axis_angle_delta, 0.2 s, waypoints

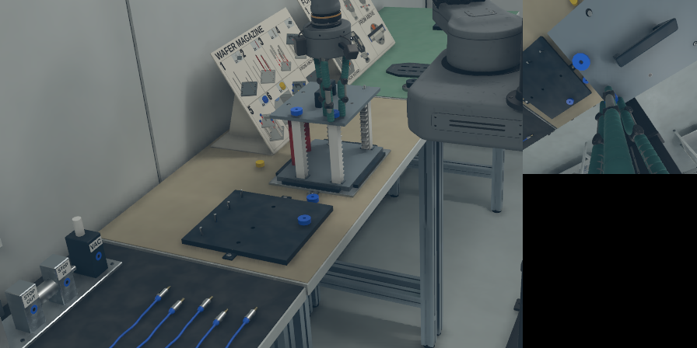R 404 -81 181, 0 0 -100, 14 -99 0, 25. Base. Camera -254 1369 841, 46 -77 -45, -88 -46 -10

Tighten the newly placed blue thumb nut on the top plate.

position: 0.0 -0.1 0.0; rotation: 0.00 0.00 -1.00 29.5; gripper: 1.5
